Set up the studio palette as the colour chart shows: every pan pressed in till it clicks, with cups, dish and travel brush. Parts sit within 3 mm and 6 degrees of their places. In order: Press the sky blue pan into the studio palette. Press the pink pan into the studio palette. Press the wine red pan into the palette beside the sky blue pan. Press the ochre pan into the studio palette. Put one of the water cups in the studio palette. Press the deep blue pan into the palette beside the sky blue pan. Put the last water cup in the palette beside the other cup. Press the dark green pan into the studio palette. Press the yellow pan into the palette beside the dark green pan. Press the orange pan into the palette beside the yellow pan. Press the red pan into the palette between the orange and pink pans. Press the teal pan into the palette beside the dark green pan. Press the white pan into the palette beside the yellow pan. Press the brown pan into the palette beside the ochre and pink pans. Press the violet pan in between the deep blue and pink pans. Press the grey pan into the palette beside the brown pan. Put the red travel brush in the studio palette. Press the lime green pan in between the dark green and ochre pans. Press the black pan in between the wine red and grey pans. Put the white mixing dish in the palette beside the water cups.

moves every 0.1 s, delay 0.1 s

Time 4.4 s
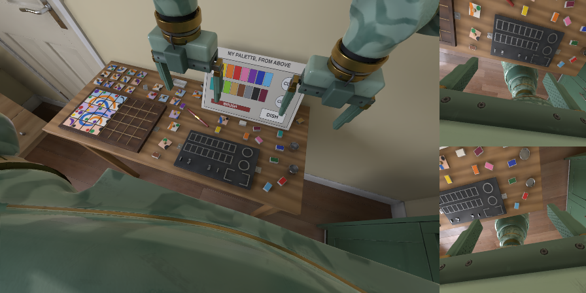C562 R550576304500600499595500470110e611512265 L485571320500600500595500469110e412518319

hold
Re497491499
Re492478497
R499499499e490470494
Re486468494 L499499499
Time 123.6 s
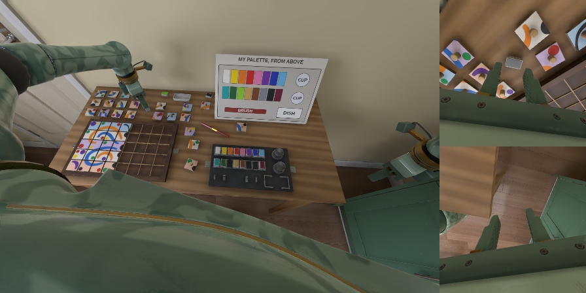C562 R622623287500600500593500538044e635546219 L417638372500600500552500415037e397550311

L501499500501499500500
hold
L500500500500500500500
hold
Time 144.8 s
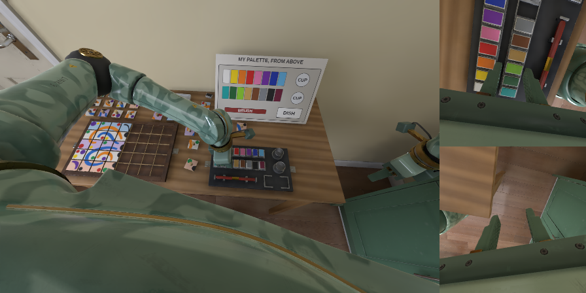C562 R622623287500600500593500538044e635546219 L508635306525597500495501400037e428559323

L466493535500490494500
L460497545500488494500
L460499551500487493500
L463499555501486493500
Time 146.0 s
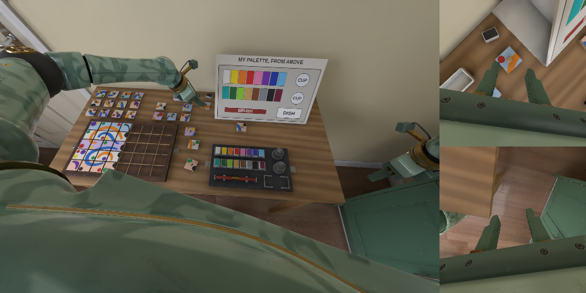C562 R622623287500600500593500538044e635546219 L482633380545585527551500414044e411557317

L522508544504489496500e543514512
L517510528503493497500e533513506
L510511512
L504508503501499500500
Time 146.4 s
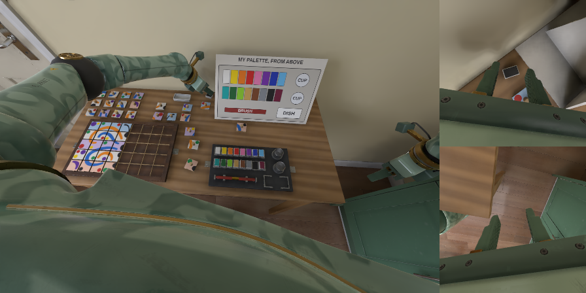C562 R622623287500600500593500538044e635547219 L488637394546582534560500420044e424562321

hold
hold
hold
hold
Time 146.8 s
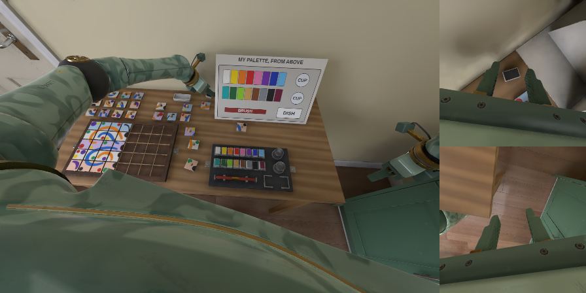C562 R622623287500600500593500538044e635547219 L489638393545582535561500420044e425562321

hold
hold
L501499499
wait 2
L500500500
hold
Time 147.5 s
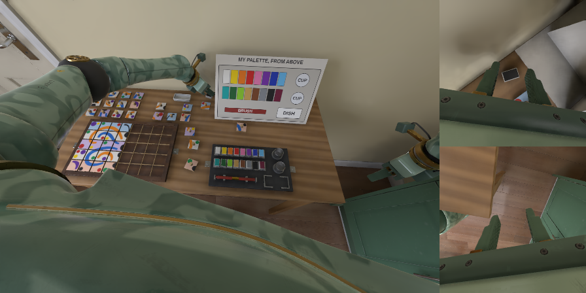C562 R622623287500600500593500538044e635547219 L489638393545582535561500420044e425562321

L500501499
L500504500
L501509500
L501511500
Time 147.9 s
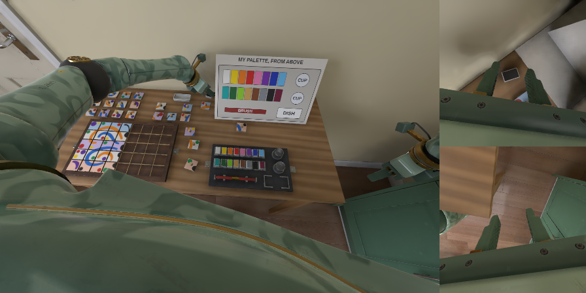C562 R622623287500600500593500538044e635547219 L489639394545582535561500420044e427564320

L500511500
L499508500
L500503500
L500501500
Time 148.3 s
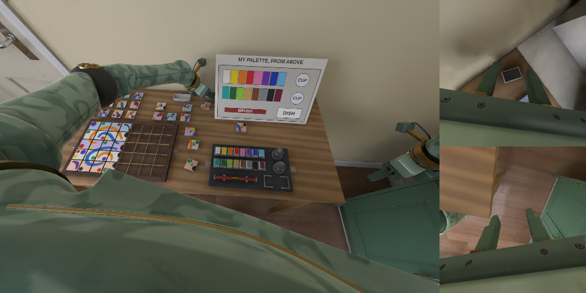C562 R622623287500600500593500538044e635547219 L490643394546582535561500420044e429566320

hold
hold
L499499499500500500460
L500499499500500500460
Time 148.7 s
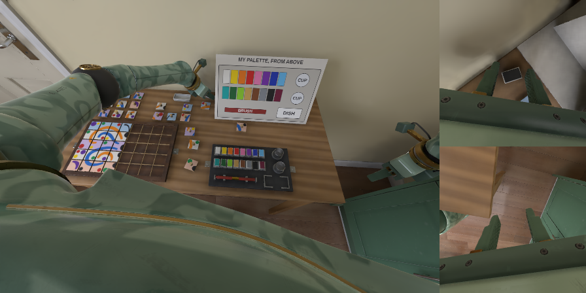C562 R622623287500600500593500538044e635547219 L490644394546582535561500420044e429567320

L500499500500500500460
L500500500500500500490
L500500500500500500490
L500499499500500500490
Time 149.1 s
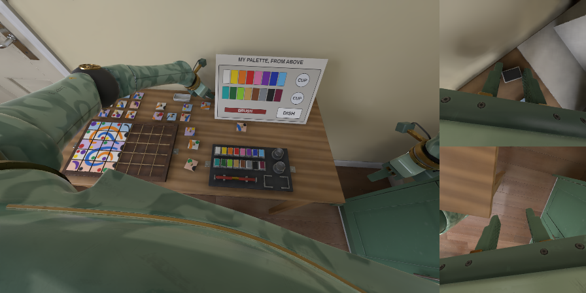C562 R622623287500600500593500538044e635547219 L490644394546582535561500420034e429567320

hold
hold
hold
L500500500
hold
